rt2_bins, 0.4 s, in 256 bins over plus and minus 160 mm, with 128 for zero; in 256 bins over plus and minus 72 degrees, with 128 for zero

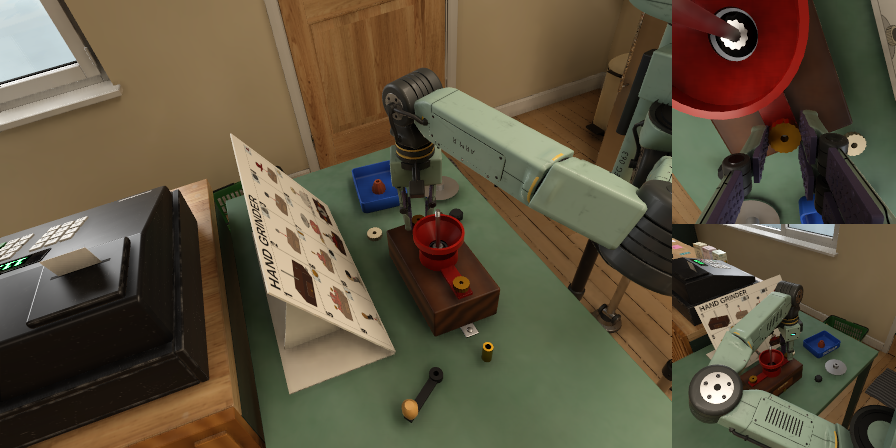R 593 -214 108, 0 0 -100, 83 -56 0, 25. Base. Camera 915 273 672, -23 -69 -69, -87 46 -17

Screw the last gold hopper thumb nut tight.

0 128 128 128 128 128 38 255 128 128 128
